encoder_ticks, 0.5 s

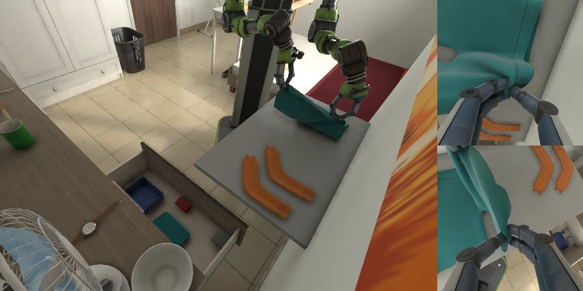R joints -30 1 110 32 -92 80, 474 46 1012, 45 10 -89, 55 -81 19, 0, tips 0 -11 144, 12 3 147, -12 3 146. L joints 0 12 92 -29 -73 -121, 608 259 970, 14 -9 -99, 58 82 1, 0, tips 0 5 144, 12 -10 146, -12 -9 147. Torso joints 766. Base. Camera 1318 -200 1487, -68 -1 -73, -8 99 7
1712,2063,3302,2407,1007,2962,0,0,-11,144,12,3,147,-12,3,146,2047,2179,3093,1722,1217,673,0,0,5,144,12,-10,146,-12,-9,147,766,0,0,2048

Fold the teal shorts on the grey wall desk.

1638,2027,3355,2366,1048,3022,0,0,9,134,12,-14,137,-12,-13,138,2082,2132,3161,1754,1229,650,0,0,-15,133,12,5,139,-12,11,138,766,0,0,2048
